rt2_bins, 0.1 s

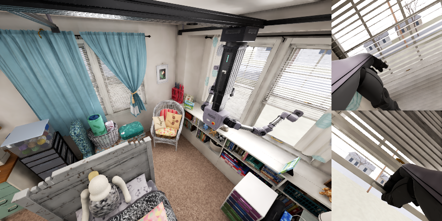R 653 -611 542, 78 0 -62, 62 0 78, 0, tips 15 42 124, 21 54 125, 5 55 125, -12 43 55, -28 40 51. L 516 356 826, 42 -14 -89, -90 -12 -41, 96, tips 15 12 123, 26 -105 124, 5 -106 125, -16 -106 122, -40 -102 103. Base. Camera -1274 -716 1318, 45 72 -54, 85 -53 0

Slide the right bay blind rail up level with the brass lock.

0 128 128 147 128 128 128 255 128 128 128 128 128 128 128 128 128 128 128 128 128 128 128 128 128 128 128 128 128 0 128 128 128 128 128 128 128 128 128 128 128 128 128 128 128 128 128 128
